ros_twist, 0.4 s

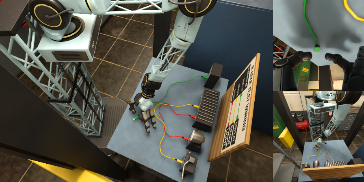R 340 -181 34, -33 -37 -87, 70 -71 4, 37, tips 0 -31 158, 30 124 157, 0 29 160, -30 125 157. Base. Camera 409 -576 1038, -7 50 -86, 100 4 -5

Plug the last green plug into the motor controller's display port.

twist: {linear: {x: -0.008, y: -0.006, z: -0.007}, angular: {x: 0.00, y: 0.00, z: -0.03}}
gripper: {position: 0.037}
thumb: {thumb_x: 0.000, thumb_y: 0.000, thumb_z: 0.000}
index: {index_x: 0.000, index_y: 0.000, index_z: 0.000}
middle: {middle_x: 0.000, middle_y: 0.000, middle_z: 0.000}
ring: {ring_x: 0.000, ring_y: 0.000, ring_z: 0.000}
cmd_vel: {linear: {x: 0.000, y: 0.000}, angular: {z: 0.000}}
